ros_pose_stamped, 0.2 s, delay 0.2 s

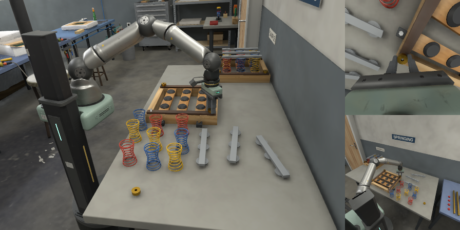R 165 -613 76, 0 0 -100, 70 71 0, 27. Base. Camera -841 -911 628, 79 39 -48, 41 -91 -6
pose: {position: {x: 0.1647, y: -0.6133, z: 0.0759}, orientation: {x: -0.378, y: -0.926, z: 0.001, w: 0.001}}
gripper: {position: 0.0274}
base: {forward: 0.0000, left: 0.0000, turn_left: 0.000}

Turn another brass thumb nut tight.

pose: {position: {x: 0.1637, y: -0.6139, z: 0.0754}, orientation: {x: -0.337, y: -0.942, z: 0.003, w: 0.002}}
gripper: {position: 0.0394}
base: {forward: 0.0003, left: 0.0000, turn_left: 0.000}
